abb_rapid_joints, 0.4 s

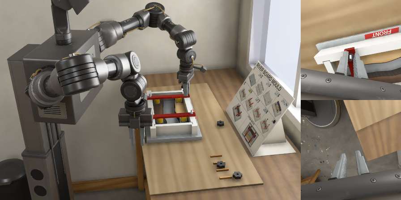R joints 130 43 -117 134 -71 21 -101, 401 -284 1136, 1 0 -100, 99 14 1, 23. L joints 106 56 -123 104 -69 4 -54, 480 430 982, 0 0 -100, -19 -98 0, 14. Torso joints 812. Base. Camera 715 -1441 1904, -20 87 -45, 98 20 -4
T_ROB_R: MoveAbsJ [129.7,43.1,-117.5,133.7,-71.4,20.8,-100.8], vmax, fine, tool0;
T_ROB_R: g_MoveTo 22.9;
T_ROB_L: MoveAbsJ [106.3,55.8,-122.7,104.1,-69.4,4.3,-54.4], vmax, fine, tool0;
T_ROB_L: g_MoveTo 14.0;
Set_torso [812.0];
Set_base [0.0,0.0,0.0];

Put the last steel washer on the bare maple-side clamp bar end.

T_ROB_R: MoveAbsJ [129.7,43.1,-117.5,133.6,-71.4,20.8,-100.9], vmax, fine, tool0;
T_ROB_L: MoveAbsJ [106.2,55.8,-122.7,104.1,-69.3,4.2,-54.5], vmax, fine, tool0;
T_ROB_L: g_MoveTo 29.0;
